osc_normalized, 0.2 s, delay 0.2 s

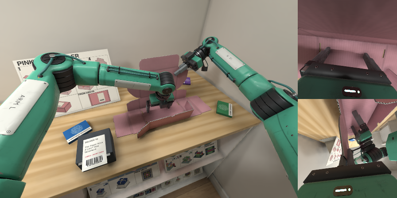R 718 -96 185, -36 77 -53, -91 -41 2, 3. L 622 -15 18, 27 9 -96, 33 -94 0, 110. Base. Camera 141 5 487, 76 5 -64, 7 -100 0

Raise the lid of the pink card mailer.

[0.004, -0.003, 0.004, 0.001, 0.000, 0.012, 1.00, 0.000, 0.000, 0.000, 0.000, 0.000, 0.000, -1.00, 0.000, 0.000, 0.000]
